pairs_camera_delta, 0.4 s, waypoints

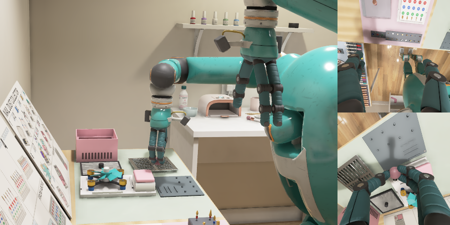R -27 127 1331, -5 98 21, -22 20 -96, 14, tips 0 -15 144, 12 16 146, -12 16 146. L 154 -7 851, -4 98 21, -25 -22 94, 126, tips 0 75 145, 12 -74 147, -12 -74 147. Base. Camera 481, 4 -98 -21

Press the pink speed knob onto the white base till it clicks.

R: position x=-33 y=-4 z=+7 rotation rx=-2.2 ry=+37.9 rz=+8.4 grip=-14 thumb thumb_x=+0 thumb_y=+22 thumb_z=-11 index index_x=+0 index_y=-18 index_z=-7 middle middle_x=+0 middle_y=-20 middle_z=-8 | L: position x=+0 y=+0 z=+0 | base forward=+0 left=+0 turn_left=+0.0
